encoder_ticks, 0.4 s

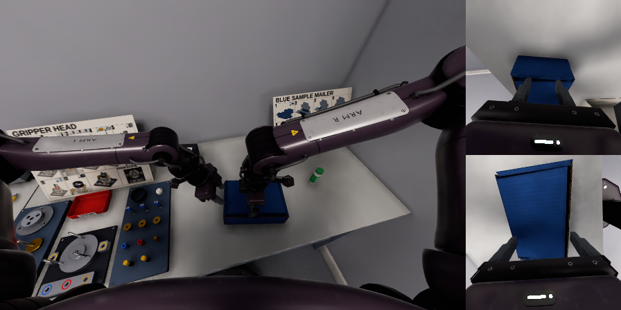R joints 115 22 -117 124 -64 2 98, 380 -63 122, 13 1 -99, -99 -2 -13, 110. L joints 95 46 -106 121 -52 2 74, 397 41 107, 2 -44 -90, 100 1 1, 50. Torso joints 767. Base. Head 0 49. Camera 135 -1 625, 66 0 -76, 0 -100 0
3354,2300,713,3460,1320,2068,3158,110,3124,2571,837,3423,1458,2071,2892,50,767,0,0,2048,2049,2603

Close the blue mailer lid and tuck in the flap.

3322,2293,692,3431,1338,2050,3133,110,3092,2548,822,3395,1469,2051,2882,50,767,0,0,2048,2048,2602
